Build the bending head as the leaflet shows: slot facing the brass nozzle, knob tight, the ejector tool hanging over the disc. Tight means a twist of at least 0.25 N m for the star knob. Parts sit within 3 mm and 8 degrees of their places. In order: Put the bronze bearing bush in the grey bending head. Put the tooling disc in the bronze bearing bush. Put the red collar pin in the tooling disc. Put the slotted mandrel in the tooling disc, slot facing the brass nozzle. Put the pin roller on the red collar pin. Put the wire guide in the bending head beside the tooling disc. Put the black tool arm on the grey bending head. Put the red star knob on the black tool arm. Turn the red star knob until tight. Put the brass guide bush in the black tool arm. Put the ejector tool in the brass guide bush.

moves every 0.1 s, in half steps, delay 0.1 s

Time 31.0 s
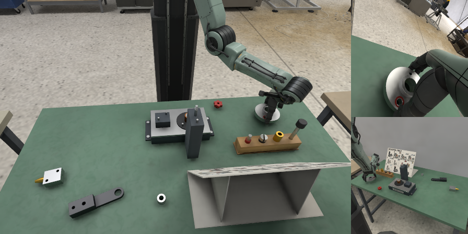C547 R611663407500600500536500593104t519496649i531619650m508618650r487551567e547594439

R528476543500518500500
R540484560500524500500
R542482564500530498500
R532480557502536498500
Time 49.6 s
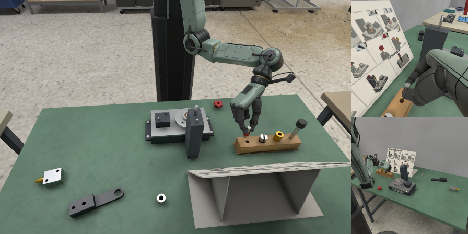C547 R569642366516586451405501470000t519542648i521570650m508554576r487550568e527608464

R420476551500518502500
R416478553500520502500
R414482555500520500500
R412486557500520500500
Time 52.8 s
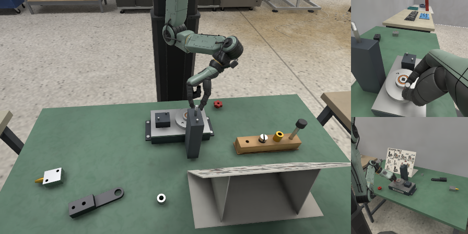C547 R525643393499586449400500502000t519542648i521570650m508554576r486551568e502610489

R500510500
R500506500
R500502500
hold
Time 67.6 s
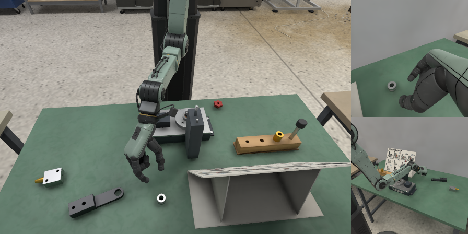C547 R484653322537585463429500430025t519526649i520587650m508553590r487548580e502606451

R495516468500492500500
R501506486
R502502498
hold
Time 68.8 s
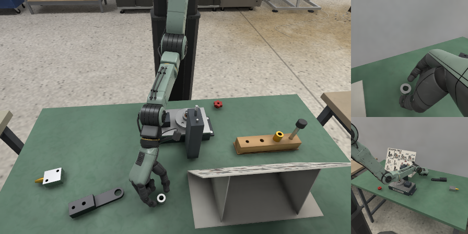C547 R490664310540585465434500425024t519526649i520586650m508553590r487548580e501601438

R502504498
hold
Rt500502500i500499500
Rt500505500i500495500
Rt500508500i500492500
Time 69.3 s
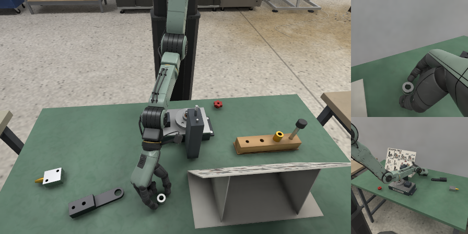C547 R491666309540585465434500425024t519526649i520586650m508553590r487548580e501601437

Rt500510500i501490500
Rt500507500i501492500
Rt500502499i500497499m500500499r500500499
Rt501505498i501494498m500500496r500500497
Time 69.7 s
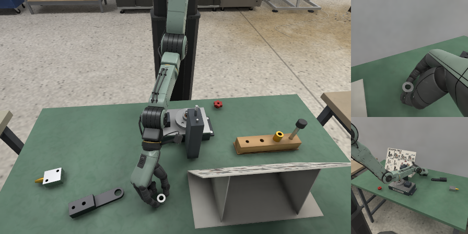C547 R491666309540585465434500425013t519534649i520579651m508553590r487548580e501601437

Rt501508497i501492497r500500496
Rm500500496r500500496
Rt501510498i501491498m500500496r500500496
Rm500500496r500500497
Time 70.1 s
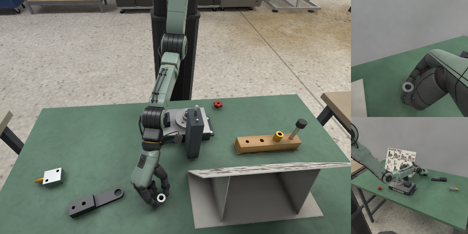C547 R491666309540585465434500425012t520534648i521577649m508553585r487548575e501601437

Rm500500496r500501497
Rm500500496r500501497
R500496502
R500482506m500500497r500501497
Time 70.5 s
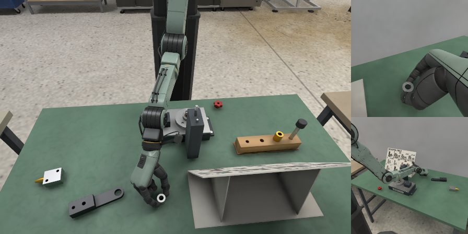C547 R491666309540585465434500425012t520535648i520578650m508553580r487549571e501601437

R500466512500502500500m500500497
R503452526500506500500
R506444542500510500500m500501498r500502498
R510440556500514500500
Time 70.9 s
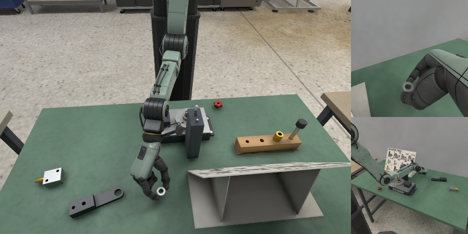C547 R491658313538585463432499427012t520535648i520578650m508553577r487550569e502603442

R510438564500518500500
R511436570500520500500
R511432576502520498500
R511432580502520498500
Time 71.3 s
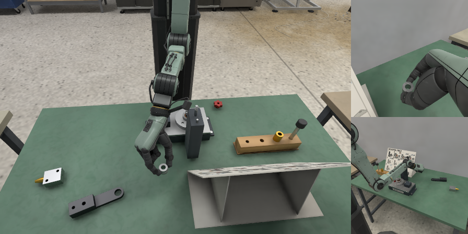C547 R493643328532585458422499437012t520535648i520578650m508554576r487552567e506608457

R513432581500520500500
R513434581500520500500
R513434581502520500500
R515434583502520498500
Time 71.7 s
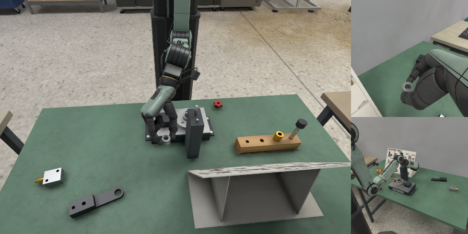C547 R495628346525584453413499451012t520535648i520578650m508554576r487552567e509610471

R515436583502520498500
R521444585502522500500
R529452587502524500500
R539472586502524500500
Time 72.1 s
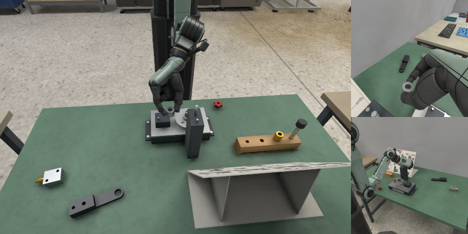C547 R499615364517584449406499466012t520535648i520578650m508554576r487552567e509611481

R547494578502524498500
R553512568502524498500
R560532558502522500500
R564550550502520500500
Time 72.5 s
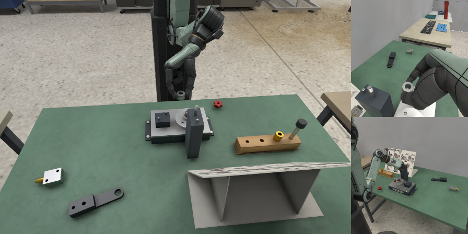C547 R509614381508584447401499485012t520535648i520578650m508554576r487552567e506610489

R564562544502520498500
R561564538502518498500
R549558530502514498500
R533550521502508498500
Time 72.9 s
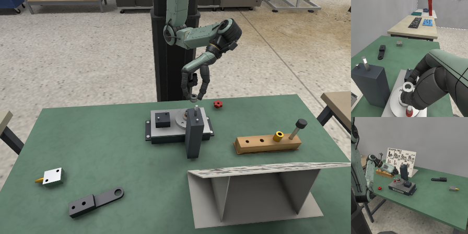C547 R521627390499584446400499499012t520535648i520578650m508554576r487552567e503610489

R520544513504504498500
R510534506
R504518502
hold
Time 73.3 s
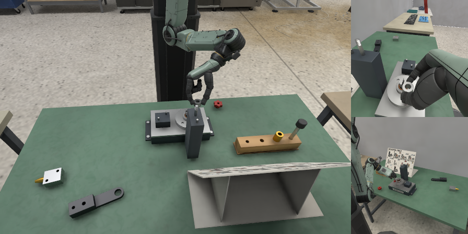C547 R525635393498585447400500503012t520535648i520578650m508554576r487552567e502610488

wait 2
R500500500
R500502500
hold
R502504500
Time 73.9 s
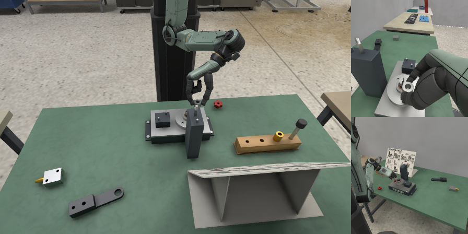C547 R525635393499585447400500502012t520535648i520578650m508554576r487552567e502610489

R502504500
R500504500
R500504500
R500504500
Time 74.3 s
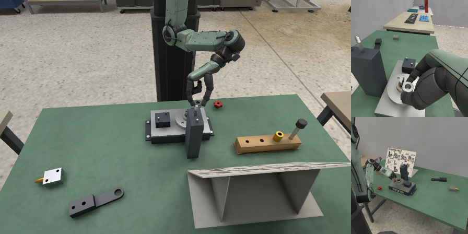C547 R525636393499585447400500502012t520535648i520578650m508554576r487552567e502610489

R500506500
R500508500
R500510500
R500510500
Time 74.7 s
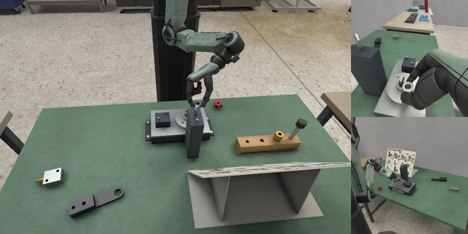C547 R525638393499585447400500502012t520535648i520578650m508554576r487552567e502610489

R500510500
R500512500
R500512500
R500510500
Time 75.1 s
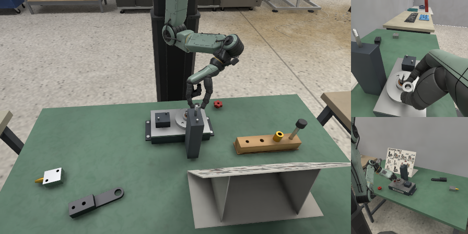C547 R525640393499585447400500502012t520535648i520578650m508554576r487552567e501610489

R500510500
R500510500
R500508500
hold
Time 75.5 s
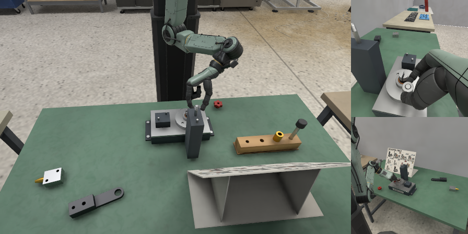C547 R525643393499585447400500503012t520535648i520578650m508554576r487552567e501610490

R500502500
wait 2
R500500500t501506499i501493499
R500498500t500502500i500498500
Rt500499500i500501500
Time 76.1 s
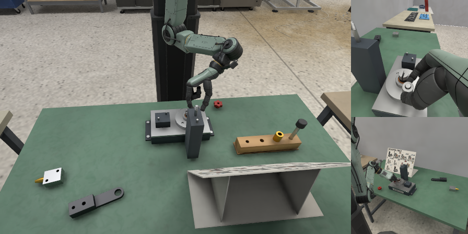C547 R525643393499585447400500502013t520534648i520578650m508554576r487552567e501610490

hold
Rt500499500i500501500
Ri500501500
Rt500497500i499503500
Rt500494500i499505500m500499505r500498504
Rm500498508r500498506
Ri500503500m500498509r500499506
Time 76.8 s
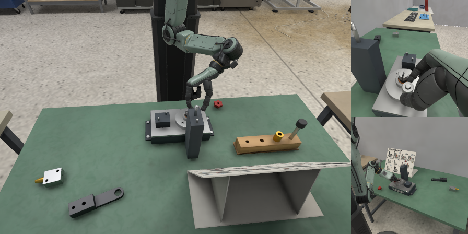C547 R525643393499585447400500502019t519530649i520582650m508554577r487551568e501610490

Rm499500507r500499507
R500496504m499501506r500499506
R500482512m500500503r500499505
R499466520m500500502
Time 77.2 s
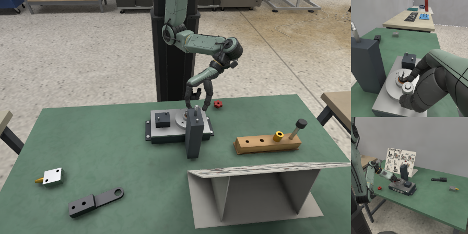C547 R525643393499585447400500502023t519527649i520586650m508552587r487549577e501610490

R501460526m500500501
R501464522
R502480512
hold
